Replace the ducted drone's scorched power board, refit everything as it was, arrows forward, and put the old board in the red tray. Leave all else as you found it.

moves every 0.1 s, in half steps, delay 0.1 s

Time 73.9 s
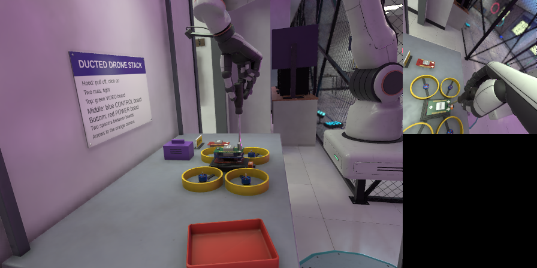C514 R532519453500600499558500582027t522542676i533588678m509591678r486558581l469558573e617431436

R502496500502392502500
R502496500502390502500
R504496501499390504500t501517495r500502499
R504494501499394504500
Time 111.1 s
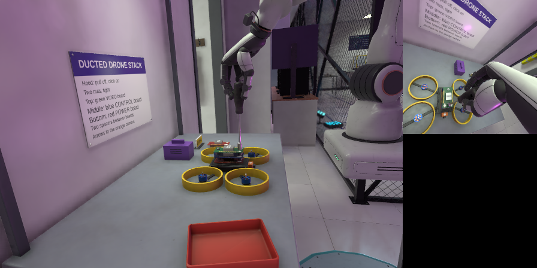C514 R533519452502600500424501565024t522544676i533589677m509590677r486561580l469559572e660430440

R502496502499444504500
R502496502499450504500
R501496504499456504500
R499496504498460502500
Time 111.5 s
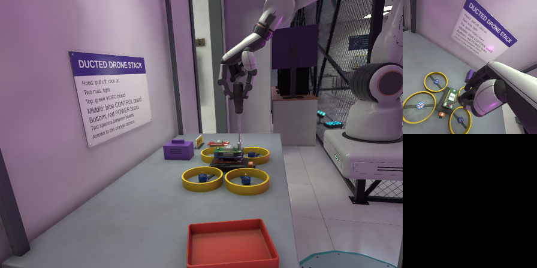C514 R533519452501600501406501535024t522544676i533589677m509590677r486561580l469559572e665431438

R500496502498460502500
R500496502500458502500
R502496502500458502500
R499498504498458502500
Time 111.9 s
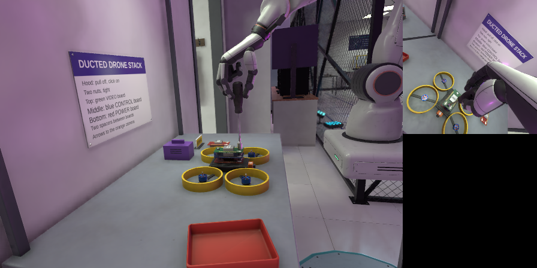C514 R533519452501600501400501501024t522544676i533589677m509590677r486561580l469559572e663431434

R499498504498458502500
R500498502498458502500
R500498502498456502500
R500498502498450500500
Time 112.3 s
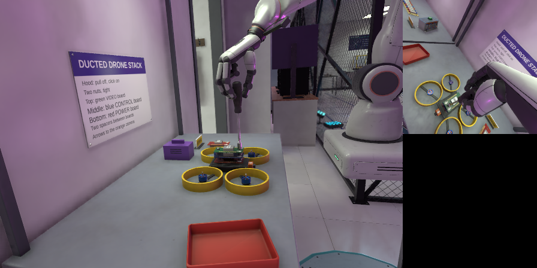C514 R533519453500600501405500469024t522544676i533589677m509590677r486561580l469559572e656429433

R500498502500442500500
R500498502498438500500
R500500502498432500500
R500500502498422500500
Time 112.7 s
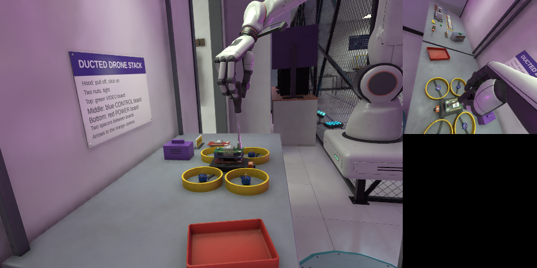C514 R533519453499600501430500429024t522544676i533589677m509590677r486561580l469559572e643428438

R502502502498414498500t500515496
R502502502500404498500
R500502502500404498500
R500502500499418496500
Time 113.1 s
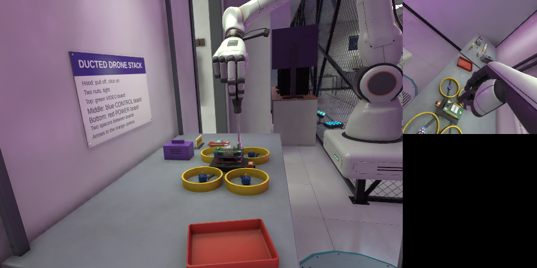C514 R533519453498600501492500400024t521544676i533589677m509590677r486561580l469559572e623430447

R500502500499442494500t500512497i499495499m500493498
Rt500504499i500498499m500498499
R502498500500502498500t500499500i500501500m500501500
R504498501500518498500t500499500m500501500
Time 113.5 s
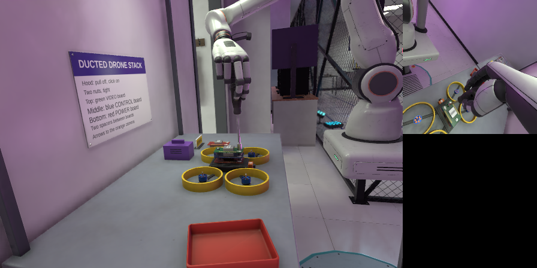C514 R532519453499600500515500401026t520543676i534590677m509591678r486561580l469559572e616432449

R504498501500528498500t500498500i500502500m500502500
R504496501500542500500t500498500i500503500m500502500
R504496501500558500500t501494500i500506500m500506500r500499502l500499502
R504496501500576502500t501492500i500508500m500507500r500500505
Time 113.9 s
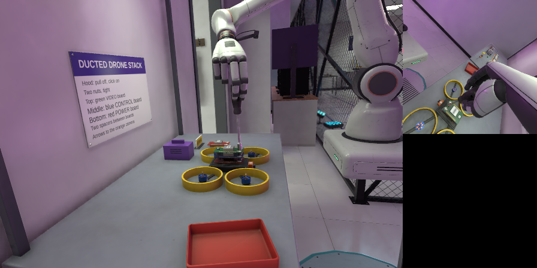C514 R533519453501600500484500401033t521540676i534593677m509594678r486561580l469559573e623430447

R504498501500588502500m500506500r500499506l501497507
R506496501500590502500t500496500r500495506l501498504
R504496501500584502500i500502501r500496506l501497505
R502496498502576502500r500498506l501498504
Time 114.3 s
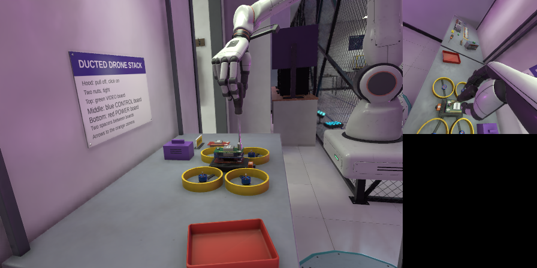C514 R533519453502600499428501430046t521533676i534600678m509600678r486556588l469556579e641428439

R502496498502568502500r500501505
R502496498501558504500r500500503l501500503
R502498500504552503500r500500502
R504500501504550501500t500503500i500496500m500497500l500501502
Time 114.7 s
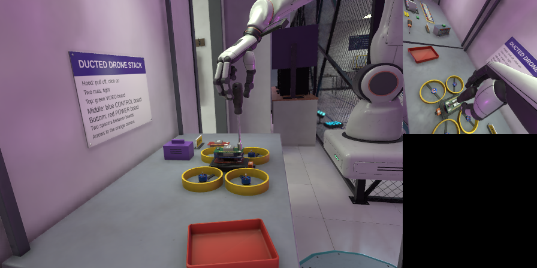C514 R533519453501600499405501470046t521533676i534601678m509600678r486557593l470555583e655429434

R502498500502546500500t500504500i500494500m500495500l500501502
R502498500502542502500t500504500
R502500498502542502500t500501500i500498500m500499500
R500498498502540500500t501507499i500496499m500497499r500501498l500500498
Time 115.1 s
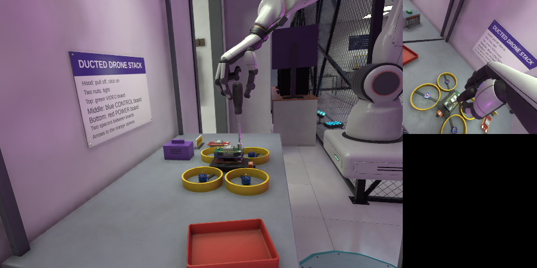C514 R533519453500600499400500504038t521537676i534595678m509596678r486557594l470555585e663431434

R500498500502540500500t500501500i500499500m500499500r499500500l501500500
R500500500502540500500t500506499i500496499m500496499r500500498l500500498
R500500500500540498500t500498501i500502500m500501501r500500501l500500501
R500498500500534498500t500502501i500495500m500496501r500500501
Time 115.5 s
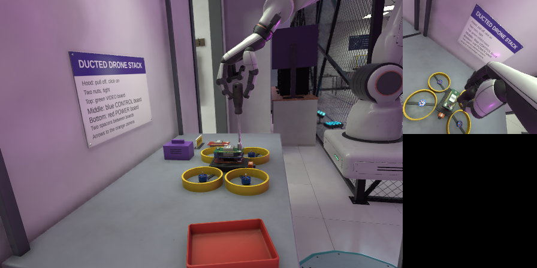C514 R533519452500600499406501534031t521540676i534593678m509593677r486557592l470555583e665431437

R500498502502520500500t500497501i500501501
R500500502502510500500t500498500i500501500m500495500
Rt500502500i500499500m500499500
Rt501509498i499495499m500497498r500500499l501500499
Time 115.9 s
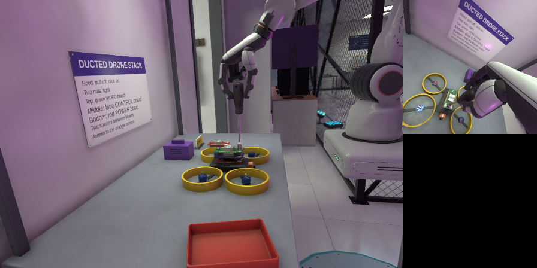C514 R533519453500600499410500544032t521538677i534593678m509590678r486557594l469555585e665431438

R502500500t501516496i499491498m500494497r500500496l501501496
Rt501518495i499491497m500490496
Rt501514497i499493498m500492497r500500496l501501496
R502498500500490500500t500511498i499495499m500493498r500500496l501501496
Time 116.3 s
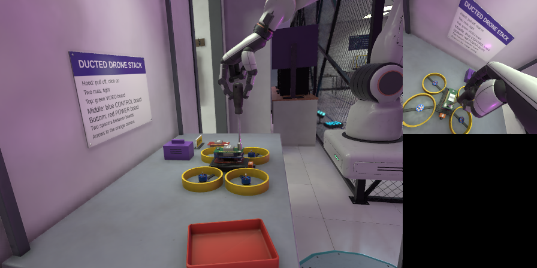C514 R533519453500600500410500544027t521542676i534589678m509590678r486557589l470556581e665431438

R502498502500472500500r500501496
R502498502500460500500t501512497m499493497r500501496l500501497
R500498502500458500500t501514496i499493498m499492497r500501496l500501497
R499496504500458502500t501516496m499491497r500501496l500501497
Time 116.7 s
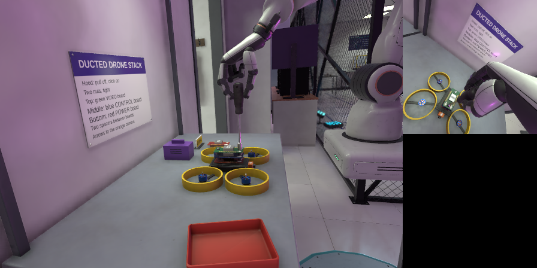C514 R533519452501600500402501520027t521542677i533590678m509590678r486558584l470558576e665431435

R499496504500458502500t501517496i499492498r499501496l500501497
R502496502500458502500r499501497l500501497
R502498502498458500500m500491496r499502498
R500496502498454500500
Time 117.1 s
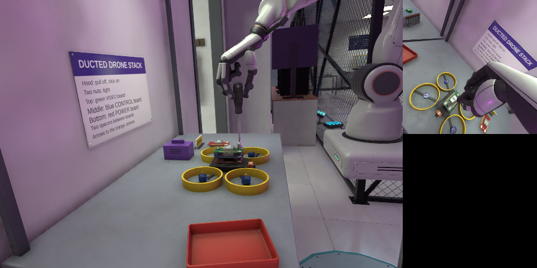C514 R533519453501600501401501488026t521542677i534589678m508590678r486559580l469559573e661430433

R498496502498452502500
R500496502498452502500r500502499
R502496502500446500500
R502498502500436500500
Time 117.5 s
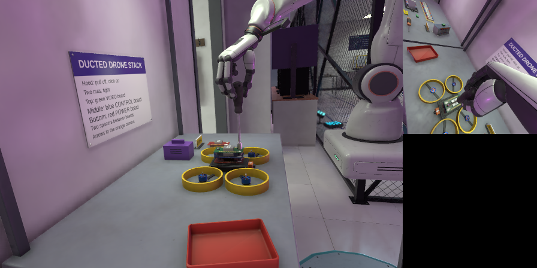C514 R533518453500600501413500451026t521542677i534589678m509590678r486561579l469559572e651428435

R500498502498430500500
R500496502498422498500
R500496502498412498500
R500496500498406498500
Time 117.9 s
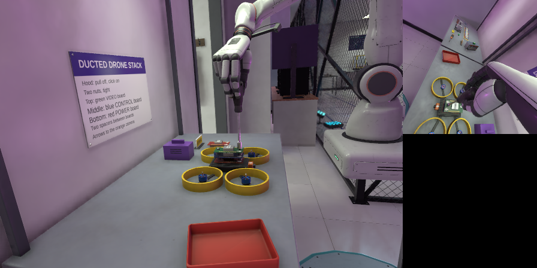C514 R533517453499600501455500411026t521542677i534589678m509590678r486561579l469559572e634428442

R500494500500404498500
R502494500501418496500
R502494500499440496500
R502494500499468496500
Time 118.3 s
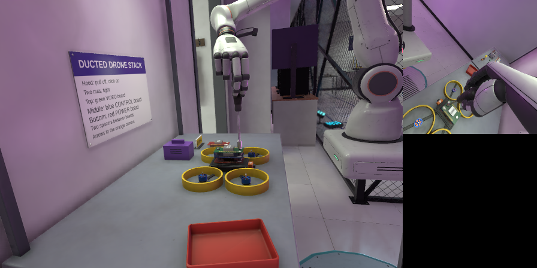C514 R533516453498600500513500401026t521542677i534589678m509590678r486561579l469559572e618431448

R502492500
R502494500501506496500
R500496500500518498500
R498496502500536498500
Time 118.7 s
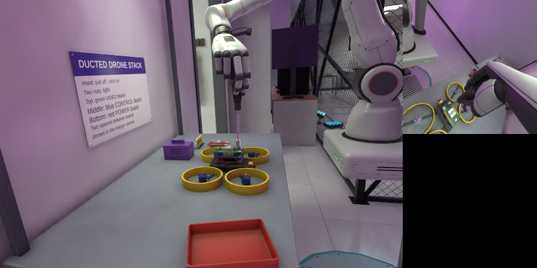C514 R532515453500600500512500401026t521542677i534589678m509590678r486561579l469559572e617431449

R495496503500556498500
R491496504500576498500
R489494504502588500500
R491494504502588502500
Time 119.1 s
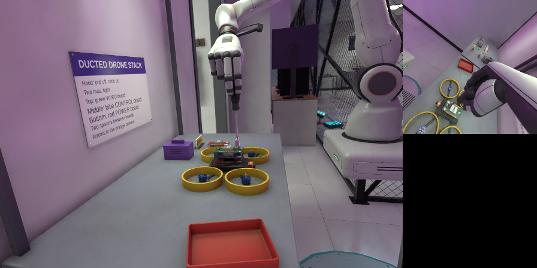C514 R530515454503600500461502408026t521542677i534589678m509590678r486561579l469559572e627429445

R491494504502586502500
R491496504502580502500
R491496502501574504500
R493496503501564504500
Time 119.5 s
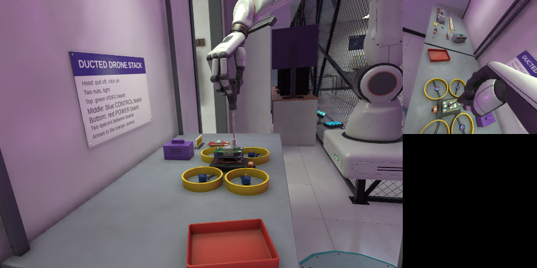C514 R527515454504600499415503447026t521542677i534589678m509590678r486561579l469559572e642428438

R493496503502560502500
R493496503502556502500
R494496501504550503500
R496496501504548503500
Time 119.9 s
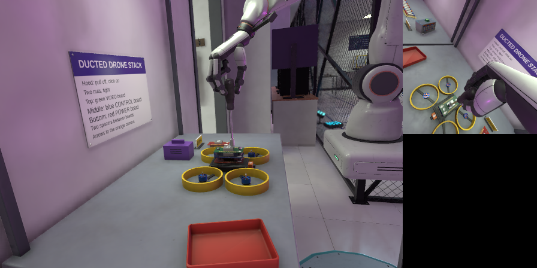C514 R525515455503600498401502486026t521542677i534589678m509590678r486561579l469559572e652428436

R496498501502546500500
R494496501502544500500
R493498503502544500500
R493498503502544500500
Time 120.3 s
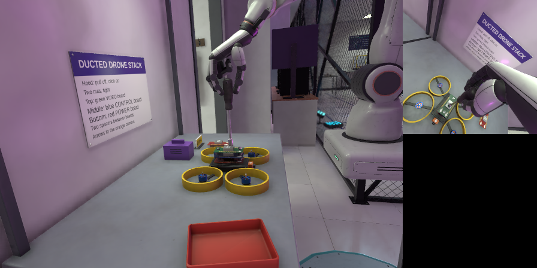C514 R524515455502600498402502520026t521542677i534589678m509589678r486561579l469559572e655429436

R496498501502546500500
R494496501502546500500
R493496503502546500500
R491498502502554498500
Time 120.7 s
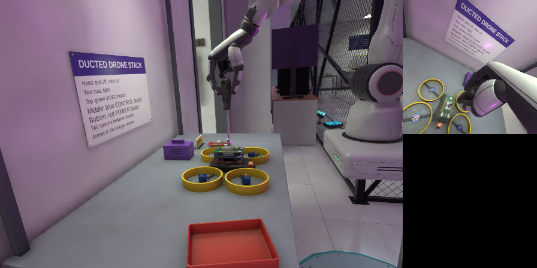C514 R522515456501600497415502553026t521542677i534589678m509590678r486561579l469559572e653429438

R491500502502564498500
R489498502502570498500
R487500503500580498500
R485500505500594498500
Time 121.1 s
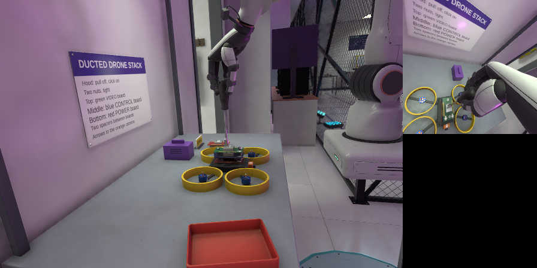C514 R520514456499600497454502589026t521542677i534589678m509589678r486561579l469559572e640428439

R485500503501590496500
R487500501501576496500
R493502503501554496500
R498500502500536498500
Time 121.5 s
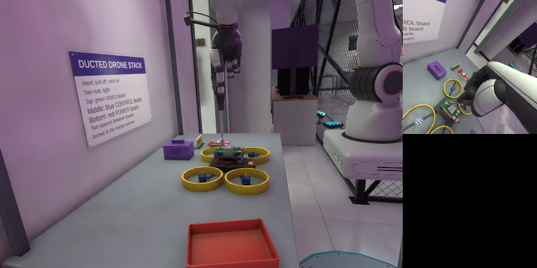C514 R517514457498600498509502600026t521542677i534589678m509589678r486561579l469559572e621430437

R500498502500520498500
hold
Rt500517495m500492497
hold
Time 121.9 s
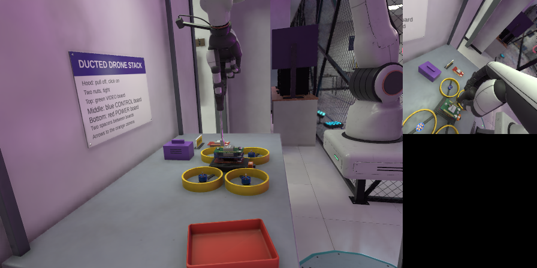C514 R517515457499600499518501598026t521542677i534589678m509589678r486561579l469559572e617431436

hold
R497498504
R490498508500500502500
R488500510499500504500
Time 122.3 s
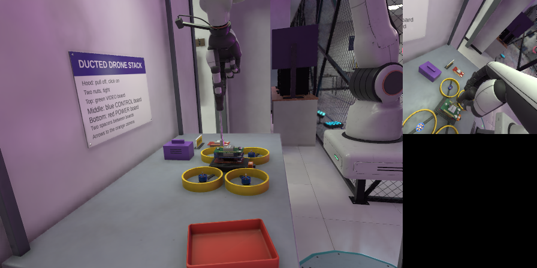C514 R516515458499600499518502598026t520542676i534589678m509590678r486561579l469559572e616431437

R490504510
R494504507
hold
R502498500500500502500
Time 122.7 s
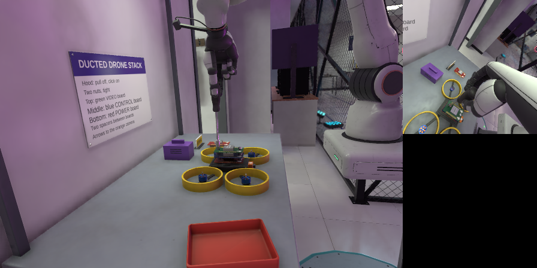C514 R514516459498600498518502598026t520542676i534589678m509590678r486561579l469559572e615431437

hold
hold
hold
hold
R504500503
